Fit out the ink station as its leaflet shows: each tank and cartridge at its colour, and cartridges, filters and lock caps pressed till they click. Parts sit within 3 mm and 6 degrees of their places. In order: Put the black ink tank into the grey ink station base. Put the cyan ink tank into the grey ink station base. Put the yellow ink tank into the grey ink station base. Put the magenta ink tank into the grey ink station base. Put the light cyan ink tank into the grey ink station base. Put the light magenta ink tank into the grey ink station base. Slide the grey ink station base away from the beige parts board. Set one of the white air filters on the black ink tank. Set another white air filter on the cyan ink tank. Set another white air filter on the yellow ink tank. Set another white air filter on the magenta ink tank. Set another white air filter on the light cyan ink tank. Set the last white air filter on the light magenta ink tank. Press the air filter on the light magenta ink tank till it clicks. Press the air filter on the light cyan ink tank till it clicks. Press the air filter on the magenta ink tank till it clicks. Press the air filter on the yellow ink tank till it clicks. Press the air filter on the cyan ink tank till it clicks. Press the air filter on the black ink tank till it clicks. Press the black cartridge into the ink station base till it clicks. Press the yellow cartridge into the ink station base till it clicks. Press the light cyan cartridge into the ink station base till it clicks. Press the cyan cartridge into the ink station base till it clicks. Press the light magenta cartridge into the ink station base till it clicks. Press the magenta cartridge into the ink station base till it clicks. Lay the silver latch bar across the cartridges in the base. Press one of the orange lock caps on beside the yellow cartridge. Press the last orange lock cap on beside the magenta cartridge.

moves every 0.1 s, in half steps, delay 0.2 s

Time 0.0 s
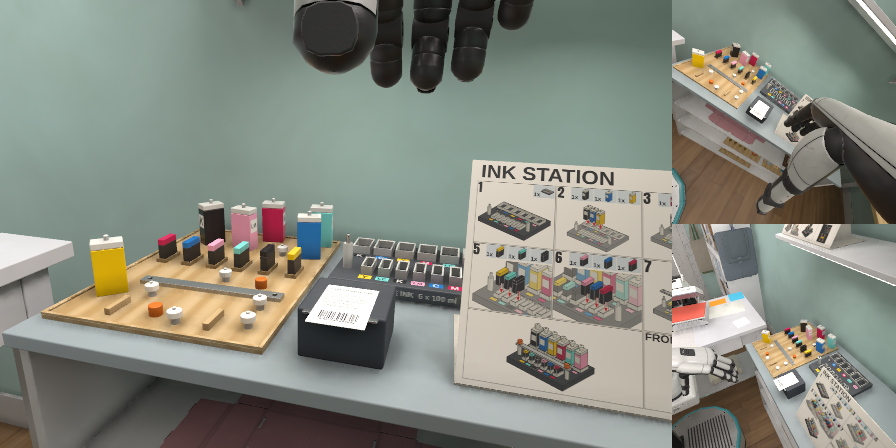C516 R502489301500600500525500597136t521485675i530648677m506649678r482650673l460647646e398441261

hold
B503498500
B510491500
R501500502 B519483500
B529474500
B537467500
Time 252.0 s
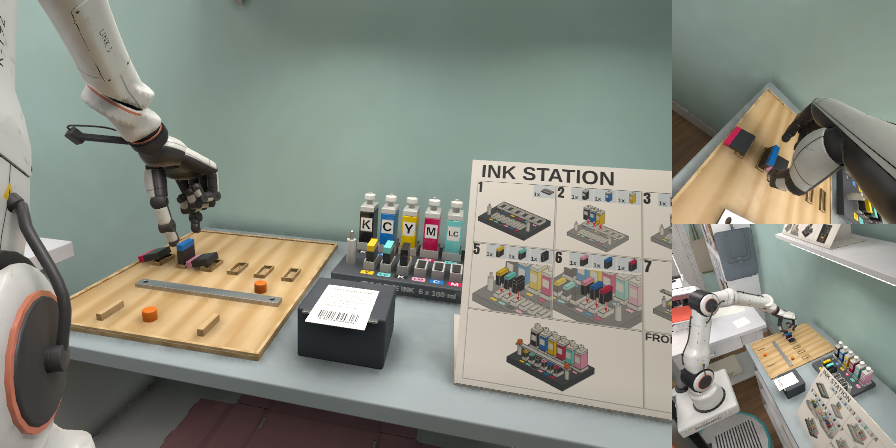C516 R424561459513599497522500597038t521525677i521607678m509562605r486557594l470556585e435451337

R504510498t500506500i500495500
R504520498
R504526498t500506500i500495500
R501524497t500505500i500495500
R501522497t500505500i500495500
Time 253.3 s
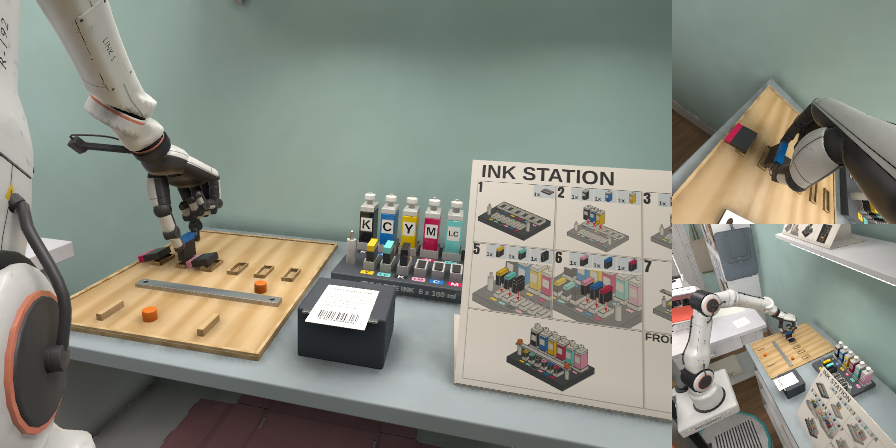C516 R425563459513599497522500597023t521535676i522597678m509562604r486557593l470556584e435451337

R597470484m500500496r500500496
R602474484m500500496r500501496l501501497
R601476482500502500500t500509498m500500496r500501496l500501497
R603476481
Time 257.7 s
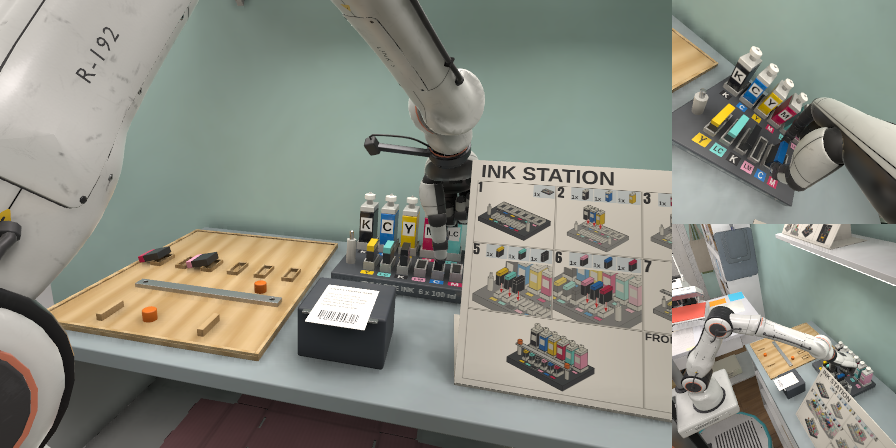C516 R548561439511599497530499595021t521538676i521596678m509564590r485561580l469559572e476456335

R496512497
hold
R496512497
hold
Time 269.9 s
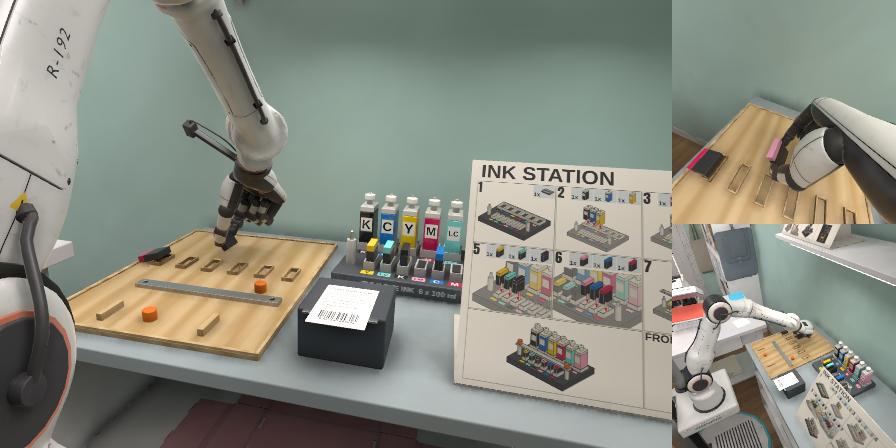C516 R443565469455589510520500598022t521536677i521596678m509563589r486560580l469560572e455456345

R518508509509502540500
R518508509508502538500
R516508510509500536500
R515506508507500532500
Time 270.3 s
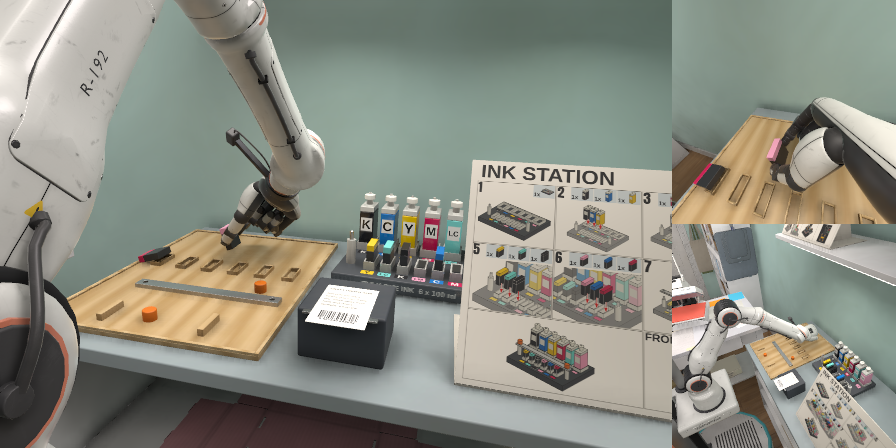C516 R446566472432572515521499598023t520536676i521596678m509564589r486561579l469560572e463462352

R511506504506500526500
R505508502504500516500
R503508501502500508500
R500502500500500504500
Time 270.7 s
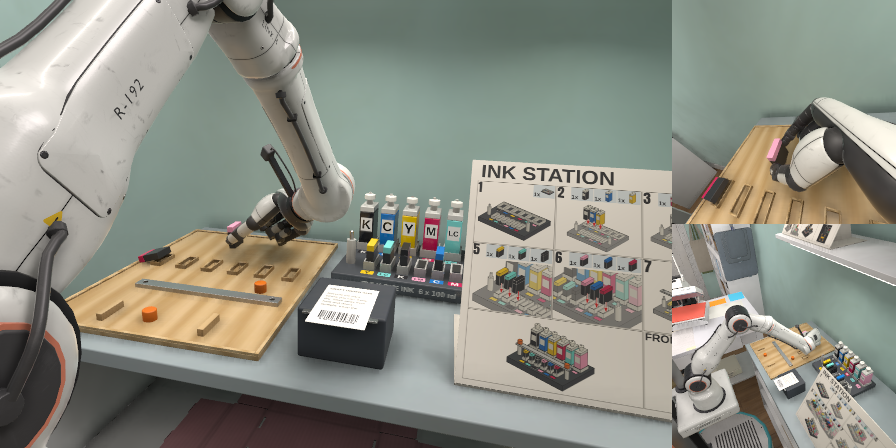C516 R448566474420557518521498598023t520536676i521596678m509564589r486561579l469560572e468468356

R501500497
hold
hold
hold
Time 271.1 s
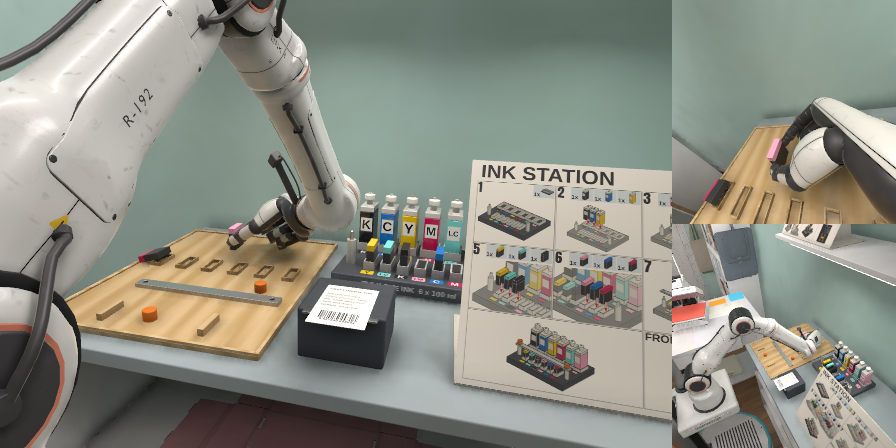C516 R449567475417553518521499598023t520536676i521596678m509564589r486561579l469560572e469470358

hold
hold
R496498497
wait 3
R502506499499500503500
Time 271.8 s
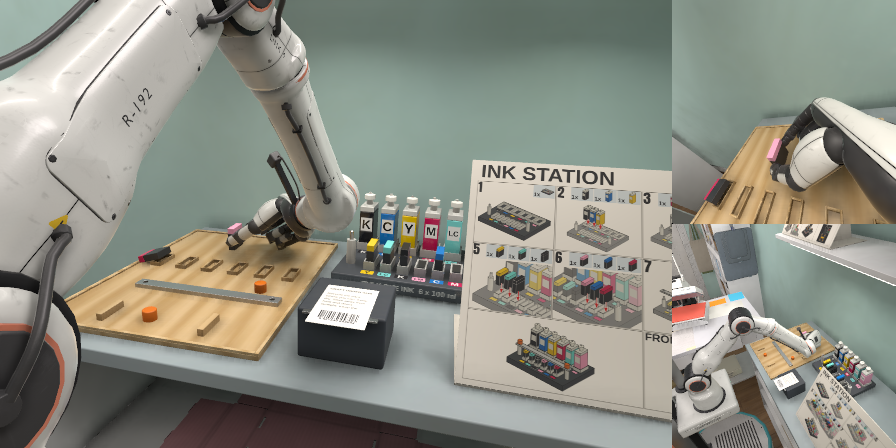C516 R448567475417553518521499598023t520536676i521596678m509564589r486561579l469560572e469470358

R502514499500500504500
R501514497
R501510497
R501506497
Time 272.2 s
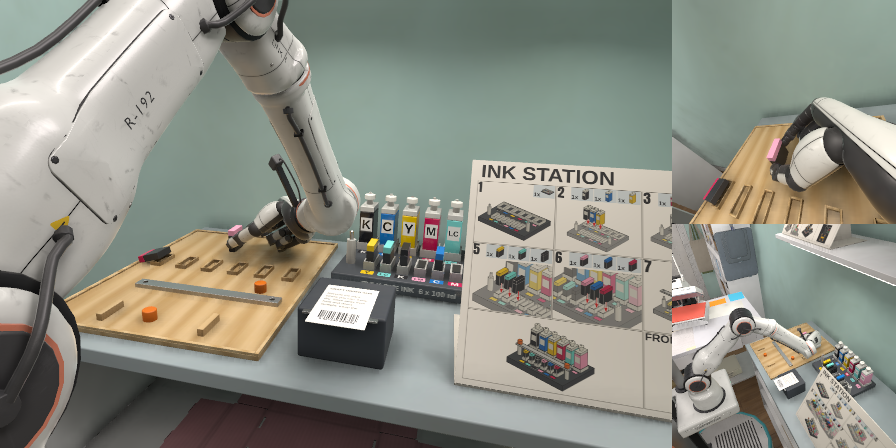C516 R448569475417552518521499598023t520536676i521596678m509564589r486561579l469560572e469471359

R501504497
hold
R499500498
hold
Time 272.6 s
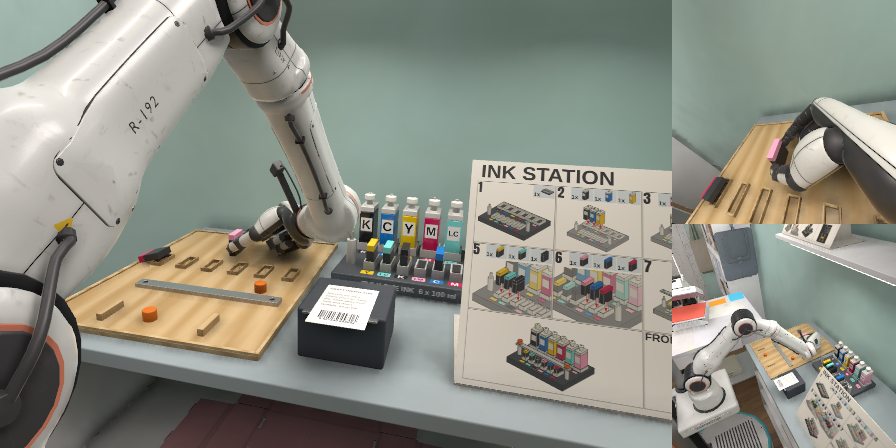C516 R448571475416552518521499598023t520536676i521596678m509564589r486561579l469560572e470472360

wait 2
Rt501506499i501494499
Rt500501500i500499500
R501496497t500499500i500501500
R499496498500500500500t500498500i500502500
R500496500497500495500t500498500i500502500
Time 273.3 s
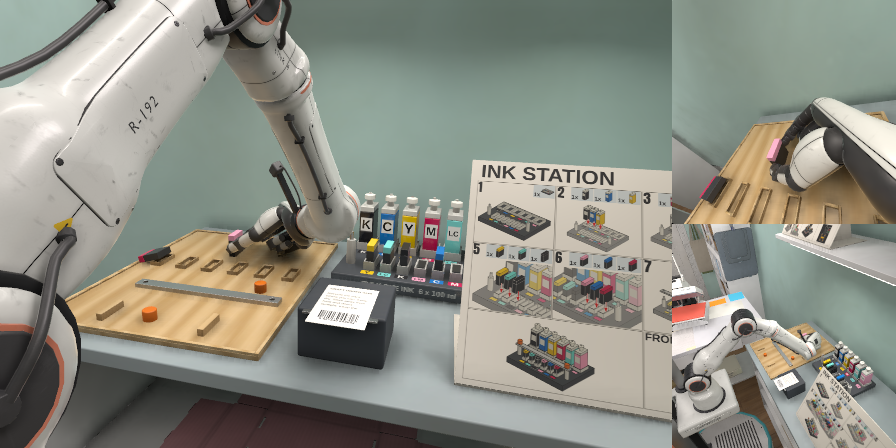C516 R448571475417552518521499598025t520535677i521598678m509564589r486561579l469560572e470472359

R497494499495498485500t500497500i500503500
R496490500493496477500t500492500i500508500m500498506r500498505l501498504
R494488501492496471500t501492500m500499508l500498504
R494486501492496466500i500506500m500499508r500497510l501497508
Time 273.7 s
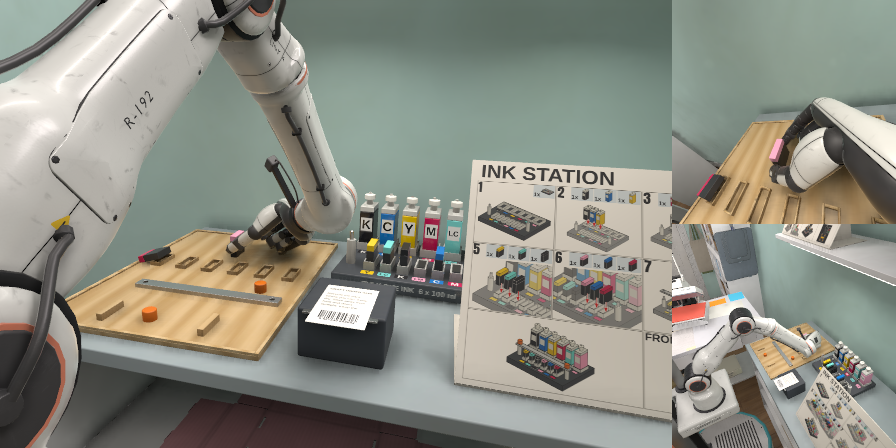C516 R448571474422560515519501598030t520531677i521602678m509563590r486560580l469559573e468469358

R494486501491496464500m499500509l500499505
R494486501490498467500m499499508r500500505l501500505
R494488501492498466500r500500503l500500502
R493490499494498465500m500500503r500500503l501500502
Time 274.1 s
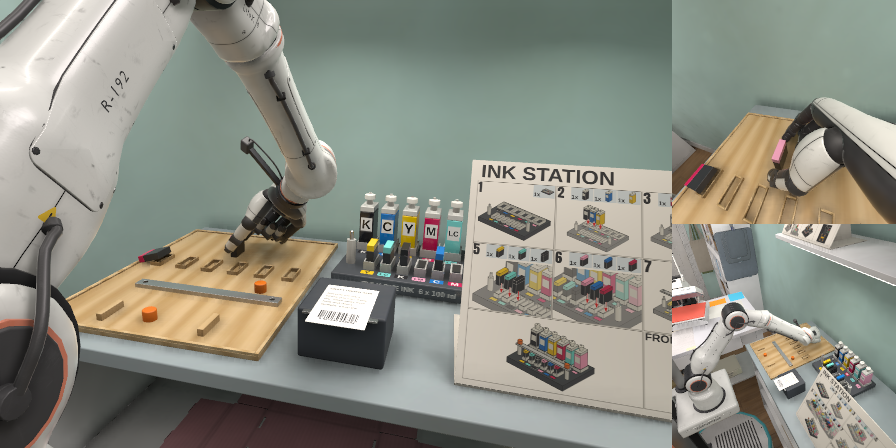C516 R447569475438578508518504598038t521525676i521608678m509562602r486558590l469557580e461464354

R491490500494500465500l500500502
R489488501494500467500r500500502l501500502
R490490498494500467500
R492492497495500469500l501499501
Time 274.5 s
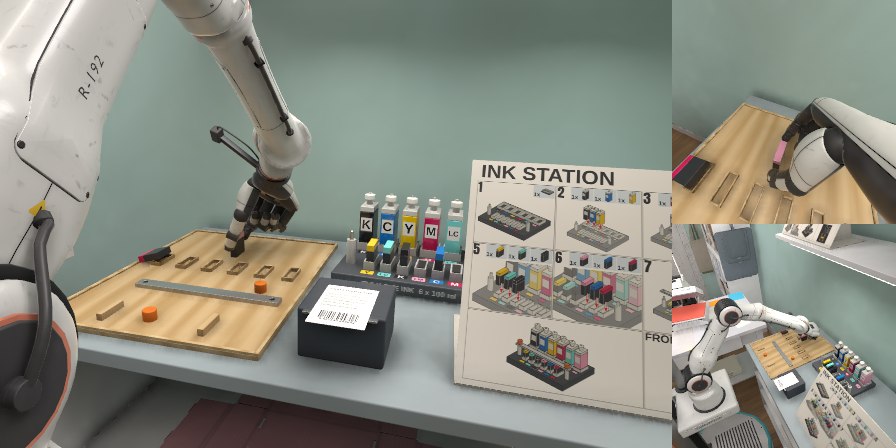C516 R447569475459591503519505598039t521525676i521608678m509562605r486558593l469557583e455460351

R490492498496500471500l500499501
R491494500497500472500
R493494499500500473500
R494496496498500474500
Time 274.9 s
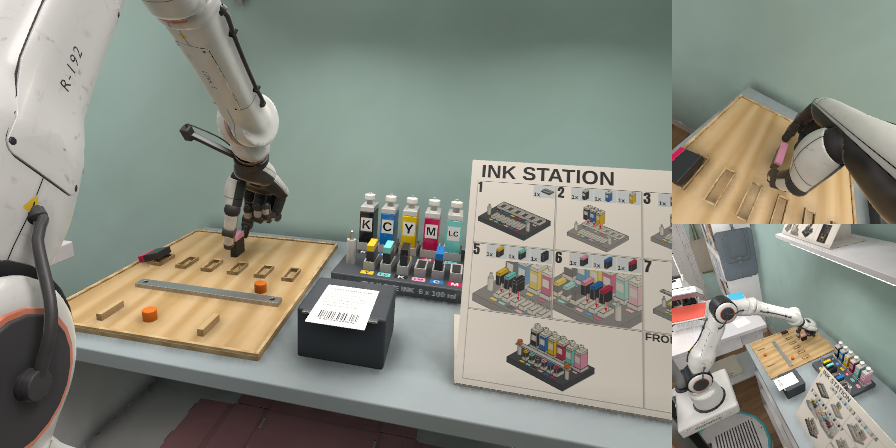C516 R446568475477597501520504598039t521525676i521608678m509562605r486558594l470556584e451458349

R494496496498500474500
R494498496498500479500
R495498496499500485500
hold
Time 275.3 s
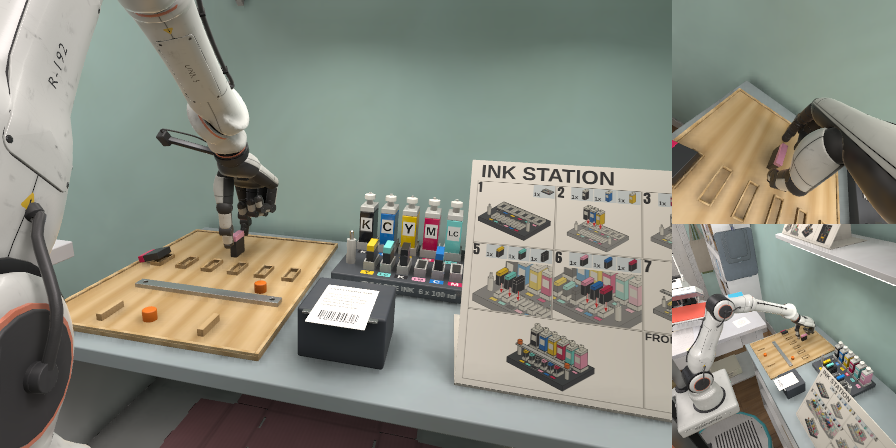C516 R446567475497600500521500598039t521525676i521608678m509562605r486558594l469555584e445458348

R501500497
hold
hold
hold
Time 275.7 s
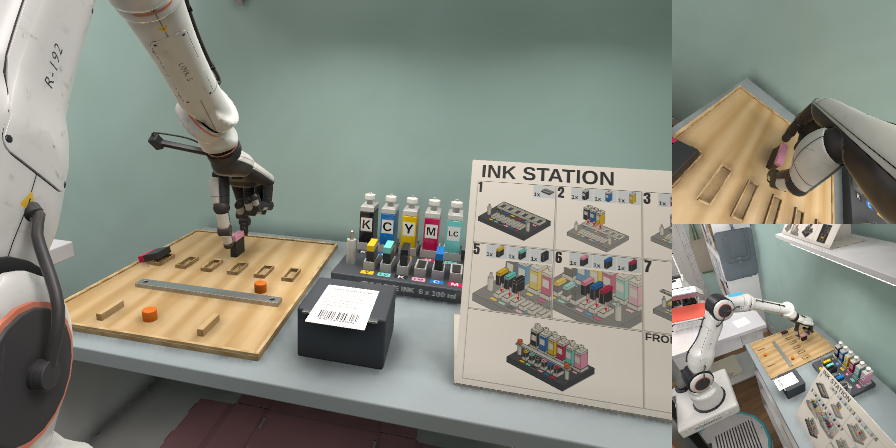C516 R446567475501600500521500598039t521525676i521608678m509562605r486558594l469555584e444458348

hold
hold
R503498496
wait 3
R505500497499498498500t500506500i500495500
R507502496
R504504495i500495500
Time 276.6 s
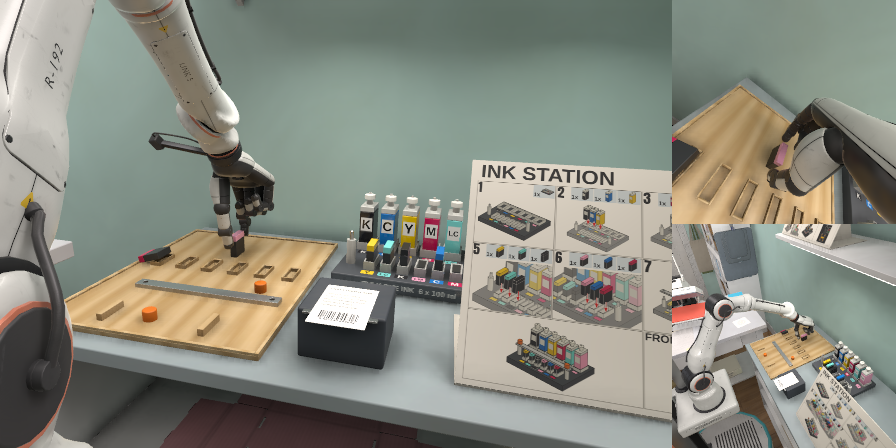C516 R446567475501600500521500598038t521525676i521608678m509562605r486558594l469555584e445458348

R503502496t500504500i500495500
Rt500504500i500495500
Rt500504500i500495500
Rt500504500i500495500
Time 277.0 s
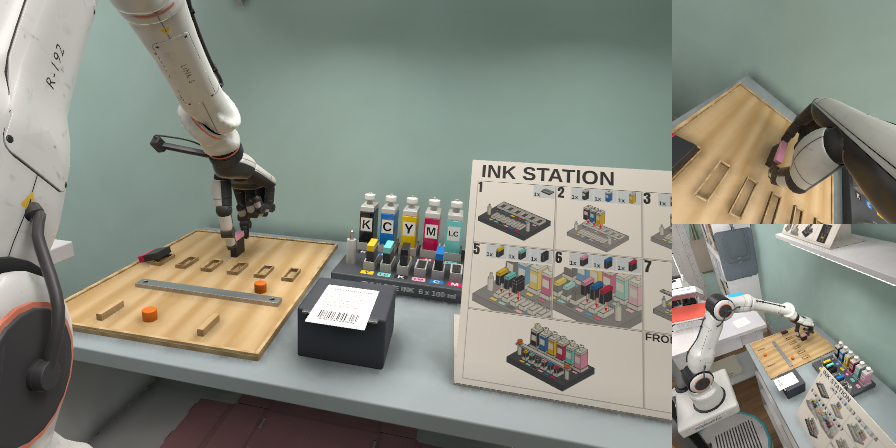C516 R447568474501600499520500598030t521531677i521603678m509562605r486558594l469555584e445458349

R501494497t500504500i500495500
R501476497t500504500i500494500
R507458496t500502499i500497499
R530454489t500506498i500493498m500500497r500500497l501500498
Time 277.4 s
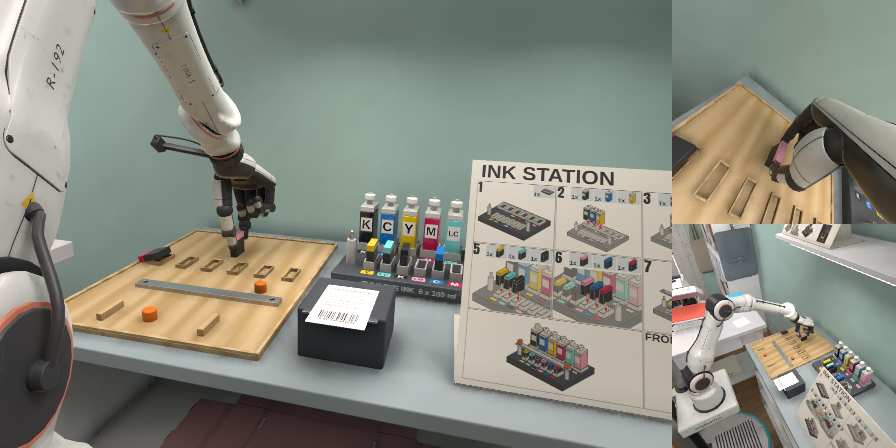C516 R447567474501600499520500598023t521535677i522598679m509562605r486558594l469555584e445457348

R556464478t501510498i501490498m500500495r500500496l501501496
R581468470500502500500i501491498r500500496
R594464468i501491498m500500495r500500496l501501496
R597462466500504500500m500500496r500500496l501501497
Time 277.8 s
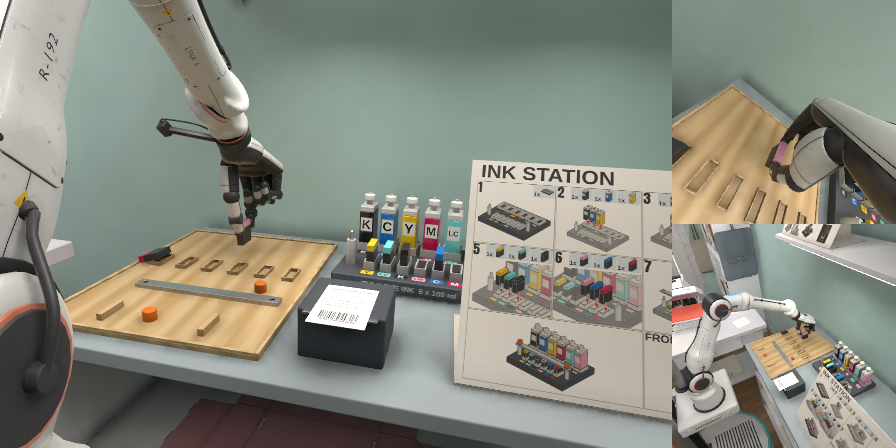C516 R453560472502600500520500598022t521536676i522597678m509562602r486557591l470556582e447455344

R599462465t501510498m500500496r500500496l501501497
R596464464498502501500m500500496r500501496l500501497
R596464464498502501500m500500496r500501496l500501497
R598464464500504500500m500500496r499501496l500501497
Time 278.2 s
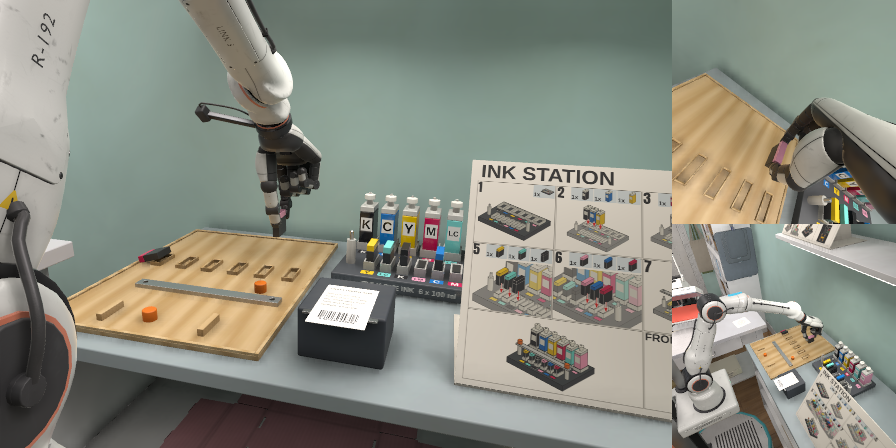C516 R476551464501600500522499598022t521536676i522596678m509562596r486558586l470557578e454450335

R595464465m500500496r499501496l500501497
R596468464
R599474465497504499500m500502498r500502498l500501498
R601486464
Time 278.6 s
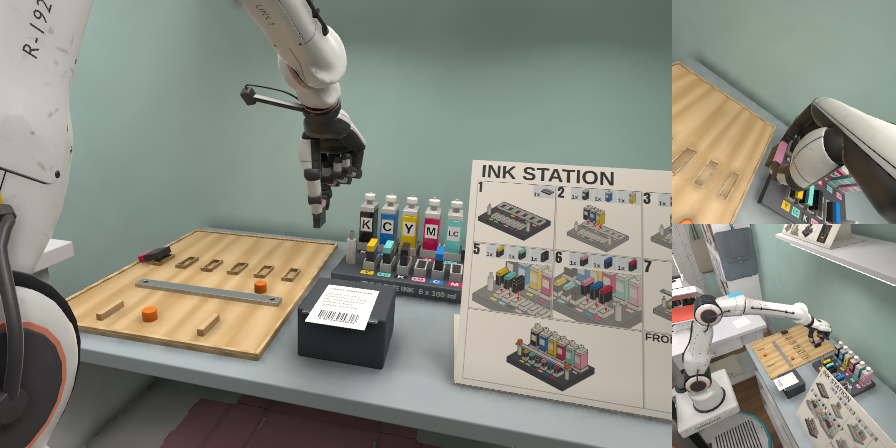C516 R497544457501600501524499597022t521536676i522596678m509562591r486559581l469559574e459449331

R600500463500504500500
R600510463
R598516464499504498500
R591522467
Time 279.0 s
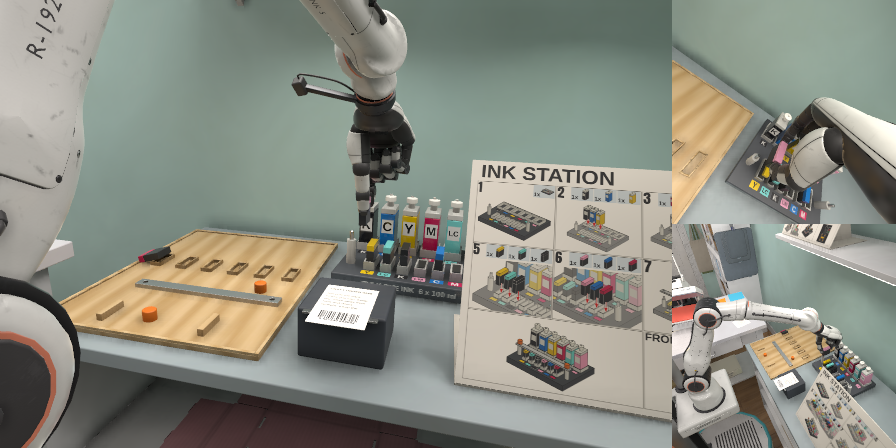C516 R516542450500600500526500597023t521536676i522596678m509564590r486560580l469560572e464450330

R575526471
R553538480
R531548486501502497500
R514544493
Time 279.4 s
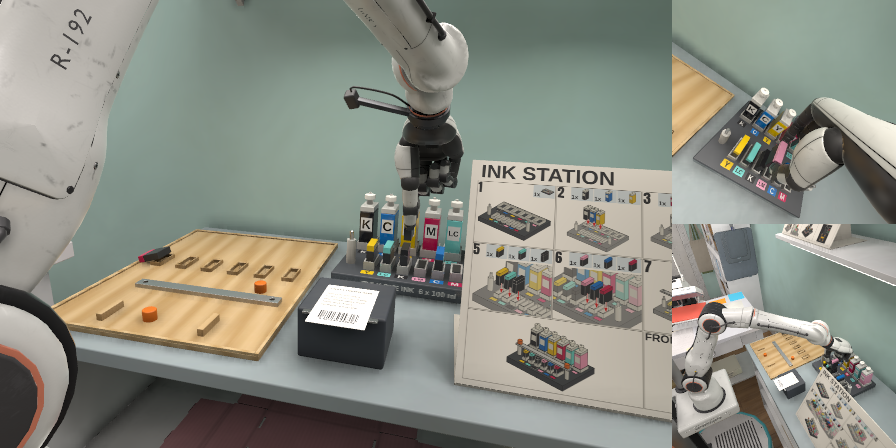C516 R537548443500600500527500596023t521536676i521596678m509564590r486560580l469560572e473453332

R506528495
R501512497
R499504498
hold
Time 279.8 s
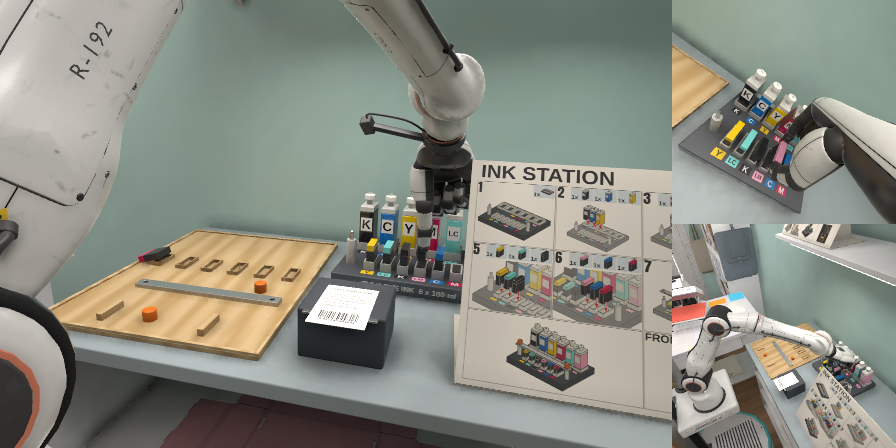C516 R541556441501600500528500596023t521536676i521596678m509564590r486560580l469560572e475455334

hold
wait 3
R497498499
R496498500
hold
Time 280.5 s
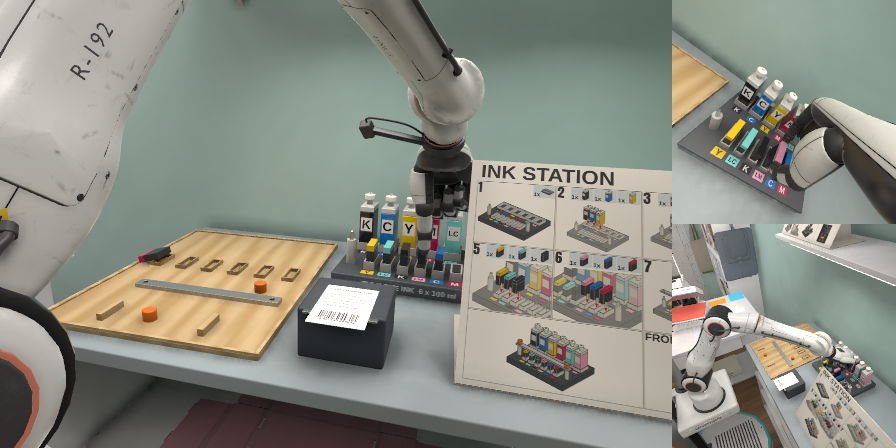C516 R541557442501600500528500596023t521536676i521596678m509564590r486560580l469560572e475455334

hold
hold
R503500501500500504500t501518496i502483496m500500501r499500501l501499501
R505504502500502509500t502528492i504473492
R504506500499502507500t503532490i505469490r500501500
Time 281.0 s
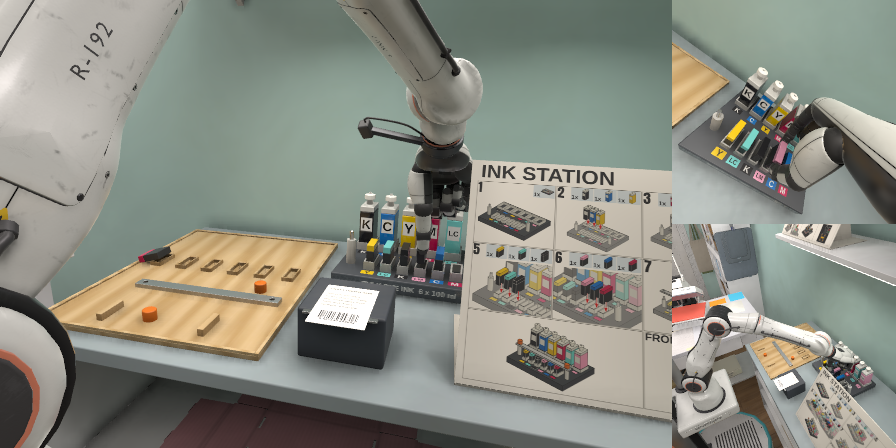C516 R540557442501600500528500596023t521536676i521596678m509564590r486560580l469560572e475455334

R502504499t503532490i505468489m500500499r500501499
R499506498l500501499
R499510498
R496514497i504468490
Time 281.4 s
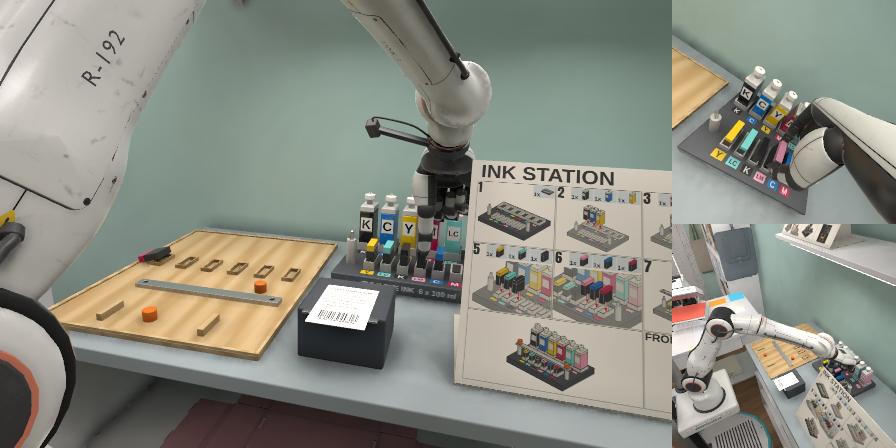C516 R541558442497600499529501596021t521538676i522596678m509564590r486561580l469559573e477456335

R496516497
R497522499
R497520499
R496514497
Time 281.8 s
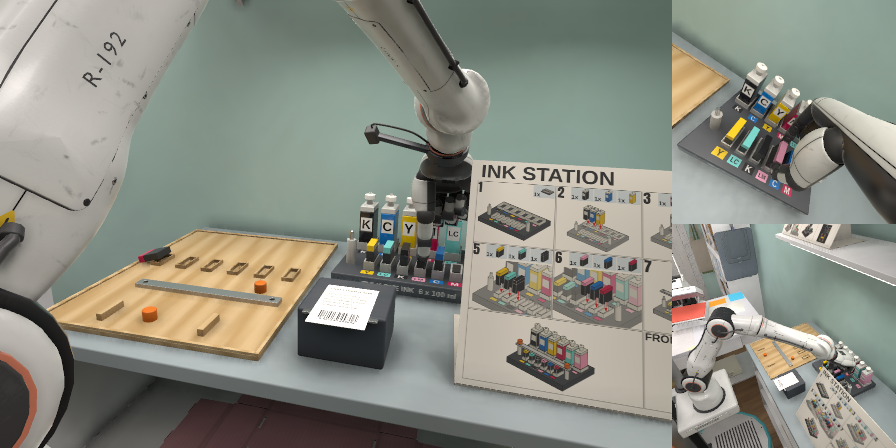C516 R541561442497600500529501596021t521537676i521596678m509564589r486561580l469560572e478457336

hold
hold
hold
hold
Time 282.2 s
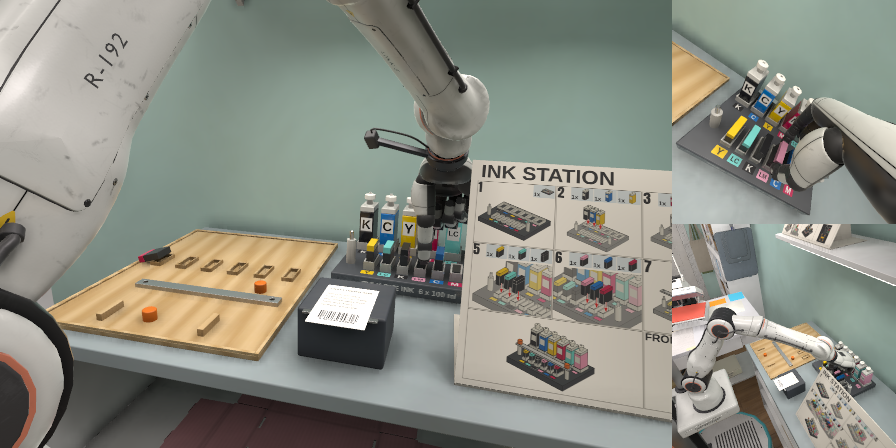C516 R541562442498600500529501596021t521537676i521595678m509564589r486561580l469560572e478457336

R495514498t504538487i506463487r500501499
R495518498t504540486i507462486
R493522499i507461486
R492526497
R494526496t505539486i505461485
R494522496
hold
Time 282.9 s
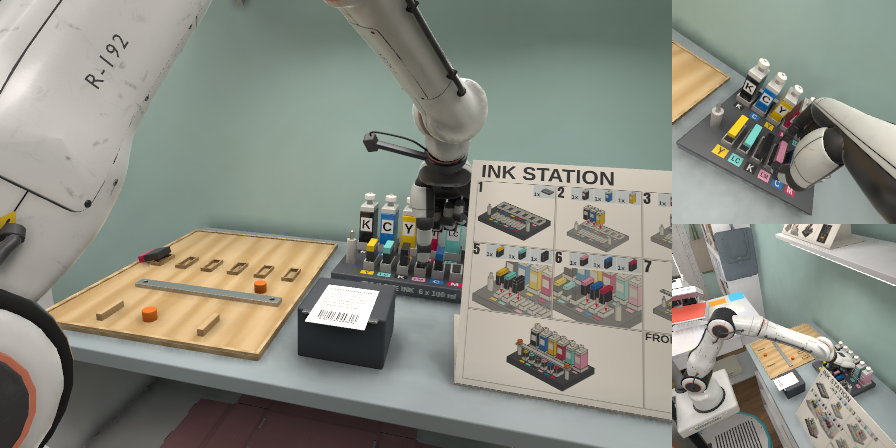C516 R541563442498600500529500596021t520537676i523595678m509564589r486561579l469560572e478457336

R494522496
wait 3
R496516497
R497508499
R500502500
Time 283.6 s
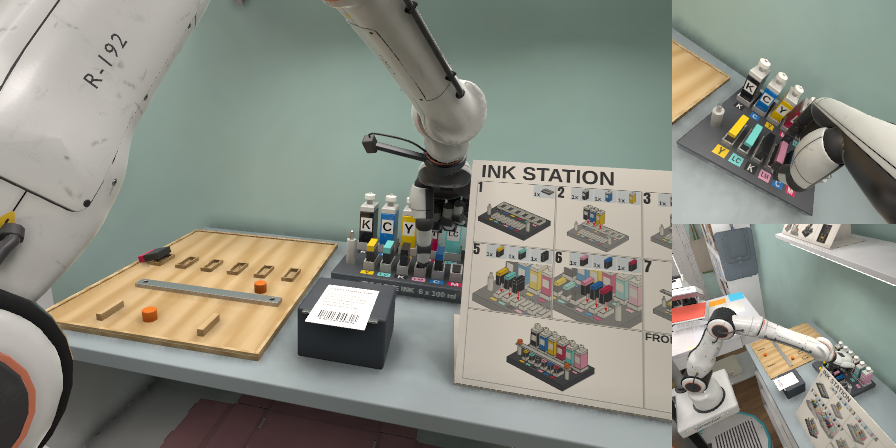C516 R541563442498600500529500596021t519537676i521595678m509564589r486561579l469560572e478457336

R500498500
R500496500
R500494500
hold
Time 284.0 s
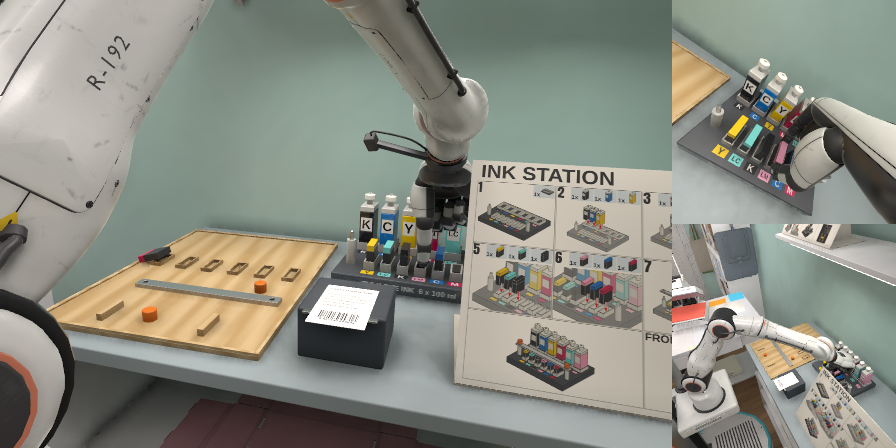C516 R541563442497600499529501596021t520537676i521595678m509564589r486561579l469560572e478458336

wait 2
Rt502521495i503480495
R499496498t499500500i500499500
Rt500499500i500501500
R500498500t500499500i500501500
Rt500499500i500502500
R497494499t500498500i500502500
R490470498499500498500t501492500i500509500m500499506r500498505l501498504
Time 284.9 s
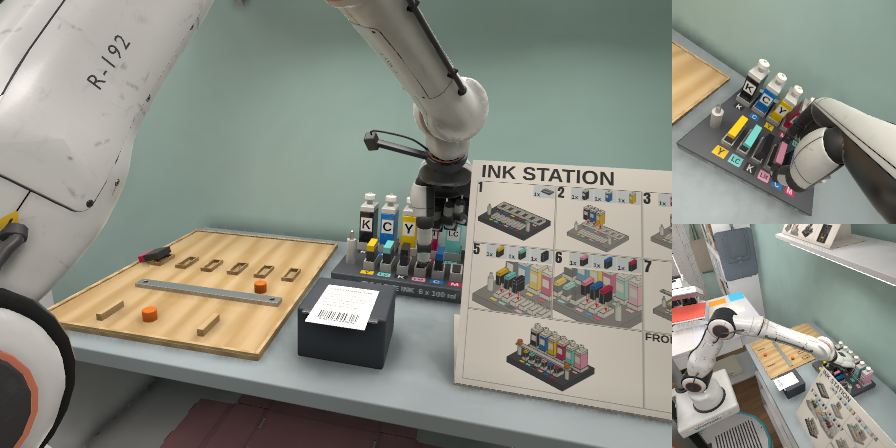C516 R541563442497600500529501596025t520534677i521597678m509564589r486561579l469560572e478457336

R479446502498498496500t502491500m500499508l500498504
R451444505498498492500t501495500m500500508r500497510l501497508
R424460509496498488500m500500508r500499506l500499505
R399472513495498485500t500501500m500499507r500500505l500500504
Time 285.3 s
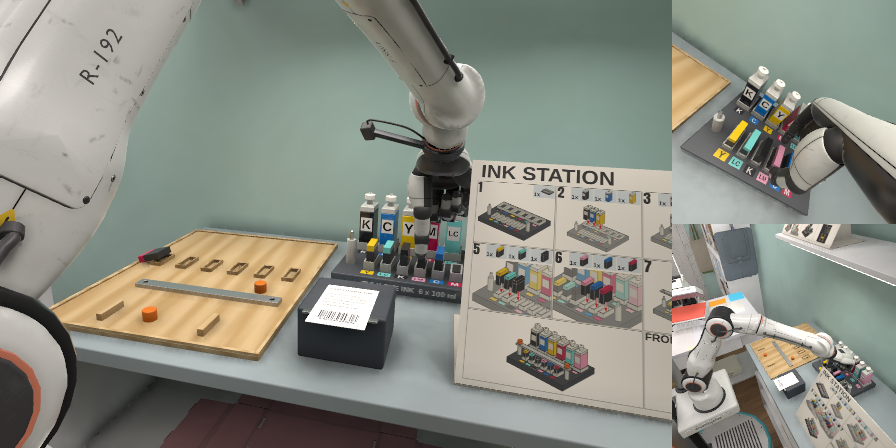C516 R538555443499600499528501596037t521526677i521605678m509563596r486559584l469558576e473454333

R391480515494498483500m500499506r500500503l500500502
R387484515495498482500r500500503l501500502
R387488515495498482500m500500502l501500502
R387498515494498483500r500499502l501500502
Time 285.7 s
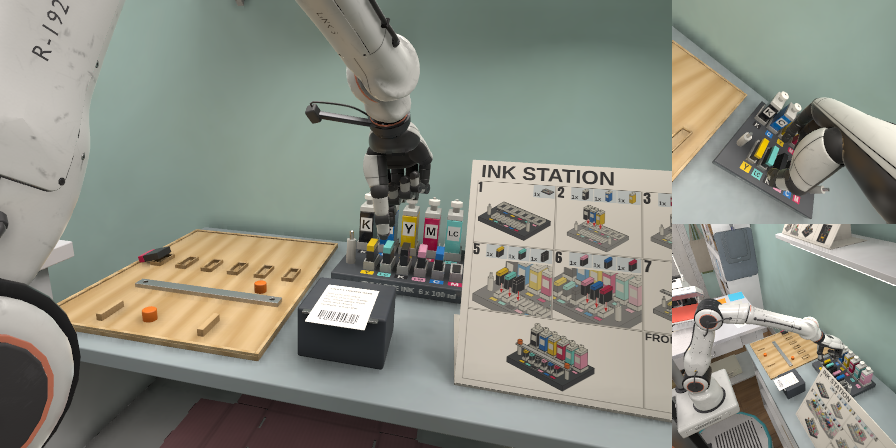C516 R520550445509600496528501596037t521526677i521606678m509562603r486558590l469557581e463450330

R387508515494498483500
R388514514494498483500l500499501
R391514515495496482500r500500501l500499501
R390518513495496482500
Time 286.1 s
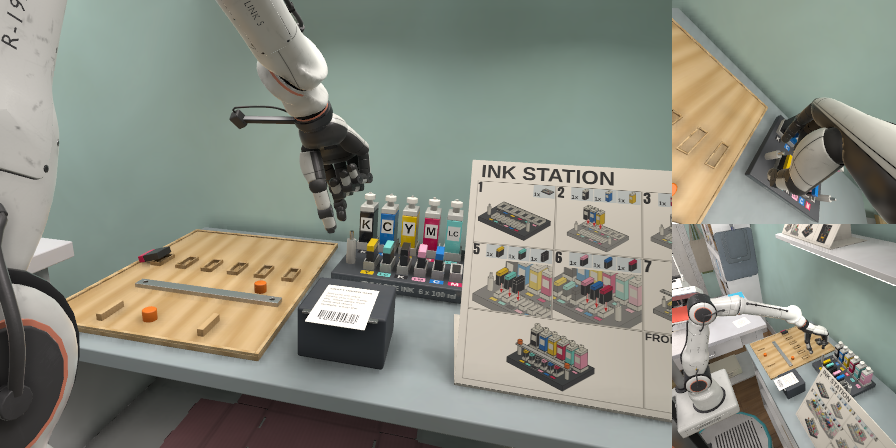C516 R493550450524597492527501596037t521526677i521606678m509562605r486557593l470557583e451447328

R390518513494498483500
R388518514494498483500
R389518516495498482500
R390520513496498484500
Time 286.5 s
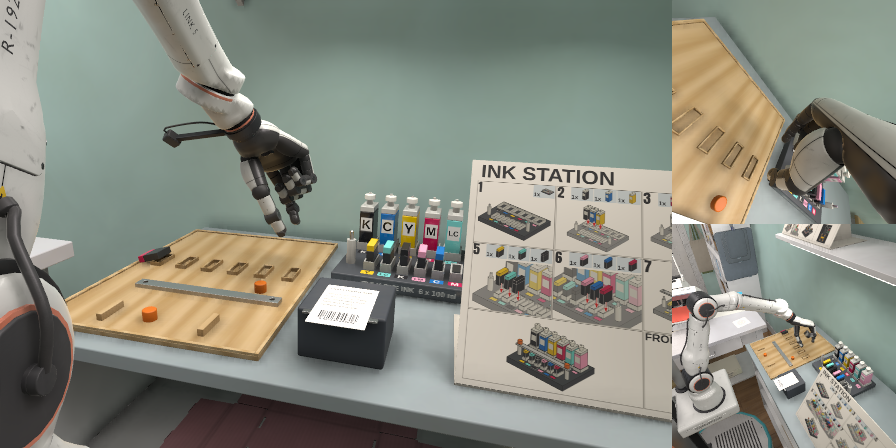C516 R470554453537592489525501597037t521526677i521606678m509562605r486557594l469556584e443449334

R392518512496496484500
R393518514495496482500
R391520515495498482500
R392520512495498482500
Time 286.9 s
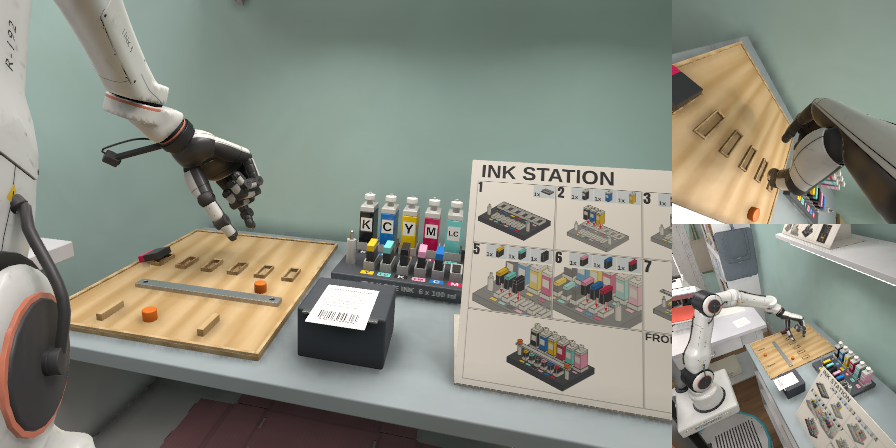C516 R449557456548587487524501597037t521526677i521606678m509562605r486557594l469556584e435453340

R392518512495498482500
R393518514496498484500
R399520513495498485500
R413518510495496487500
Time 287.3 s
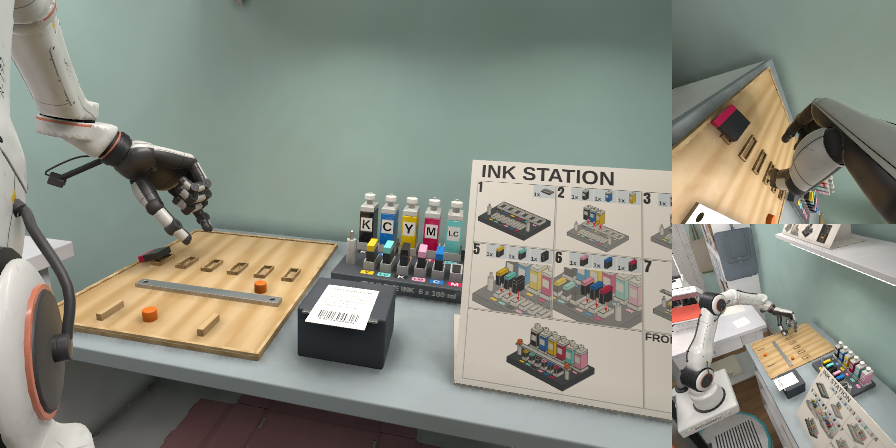C516 R422561460561578485523501597037t521526677i521606678m509562605r486557594l469556584e417466352

R429514507496496488500
R457512504498498492500
R479514502
hold
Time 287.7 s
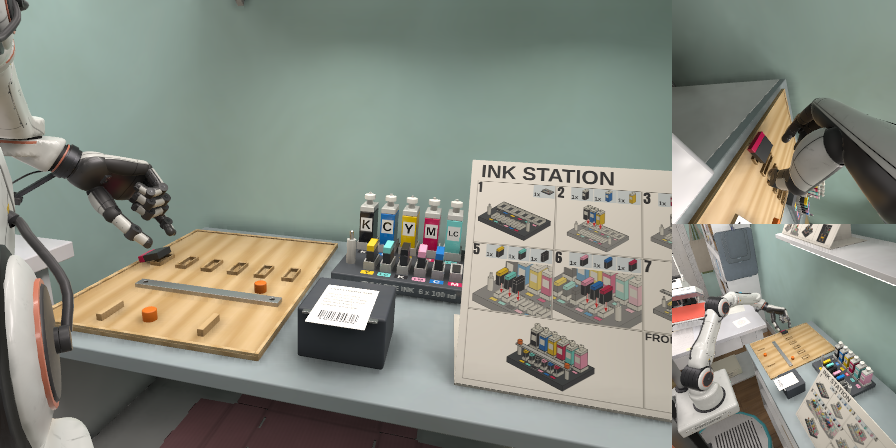C516 R405565463569571484521502598037t521526677i521606678m509562605r486557594l469556584e407478358

R499500498
hold
hold
hold
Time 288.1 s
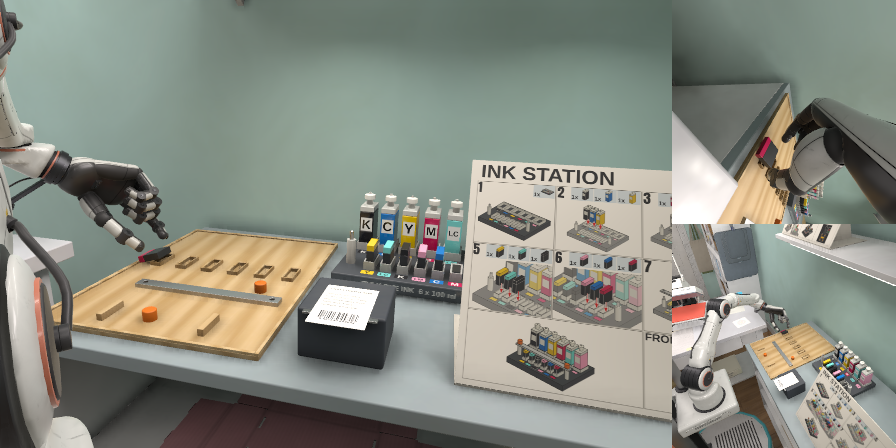C516 R403567463569570484521502598037t521526677i521606678m509562605r486557594l469556584e406479359

hold
R504498498
R505498497
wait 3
R502508499502502499500
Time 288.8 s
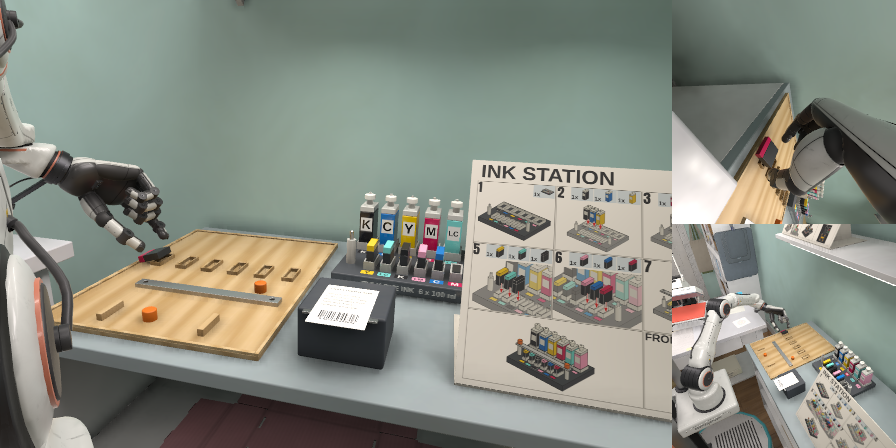C516 R404567463569570484521502598037t521526677i521606678m509562605r486557594l469556584e406479358

R502518499
R501524497502500499500
R501520497
R501516497
